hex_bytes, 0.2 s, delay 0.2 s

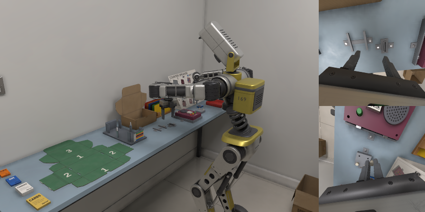R 286 637 1989, 0 100 0, -99 0 13, 11. L 60 645 1687, 0 100 0, 86 0 51, 66. Base. Camera 727, 0 32 95, 100 0 0

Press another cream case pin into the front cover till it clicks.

8DB99B7CE806800754FF2800800800800800800669800800800
